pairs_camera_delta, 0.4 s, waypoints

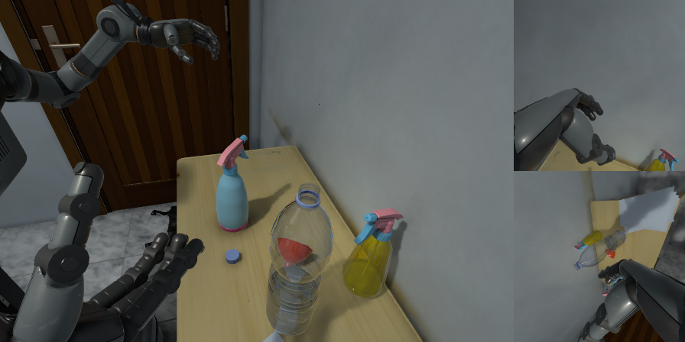R -94 43 227, 35 -80 48, 37 59 71, 96, tips 17 -13 122, 29 106 123, 6 107 125, -18 107 121. L -132 -285 651, 66 72 -19, -73 57 -38, 60, tips 17 -8 124, 27 -84 125, 6 -84 125, -16 -84 121. Camera 1302, 1 -80 -60

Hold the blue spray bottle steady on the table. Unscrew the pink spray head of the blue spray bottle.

R: position x=+4 y=-4 z=+51 rotation rx=+32.7 ry=-27.5 rz=+23.1 thumb thumb_x=+0 thumb_y=+0 thumb_z=+0 index index_x=+0 index_y=+0 index_z=+0 middle middle_x=+0 middle_y=+0 middle_z=+0 ring ring_x=+0 ring_y=+0 ring_z=+0 | L: position x=+38 y=+37 z=-15 rotation rx=+18.7 ry=+6.5 rz=+15.8 grip=-13 thumb thumb_x=+0 thumb_y=-4 thumb_z=+0 index index_x=+0 index_y=+3 index_z=+0 middle middle_x=+0 middle_y=+2 middle_z=+0 ring ring_x=+0 ring_y=+1 ring_z=+0
